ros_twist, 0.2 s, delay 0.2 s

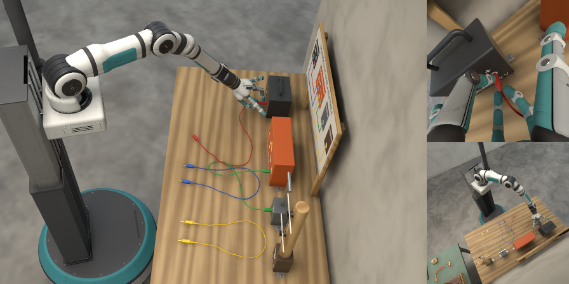R 845 158 75, 74 -21 -64, -62 17 -77, 24, tips 0 -20 146, 109 -35 133, 12 16 146, -11 17 145, -113 -36 129. Base. Camera 228 -1168 1600, 18 59 -79, 97 -24 5

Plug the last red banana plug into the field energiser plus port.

twist: {linear: {x: -0.118, y: 0.023, z: 0.058}, angular: {x: -0.12, y: 0.31, z: 0.32}}
gripper: {position: 0.041}
thumb: {thumb_x: 0.000, thumb_y: 0.000, thumb_z: 0.000}
index: {index_x: 0.000, index_y: 0.000, index_z: 0.000}
middle: {middle_x: 0.000, middle_y: 0.000, middle_z: 0.000}
ring: {ring_x: -0.002, ring_y: -0.008, ring_z: 0.001}
little: {little_x: 0.000, little_y: 0.000, little_z: 0.000}
cmd_vel: {linear: {x: 0.000, y: 0.000}, angular: {z: 0.00}}
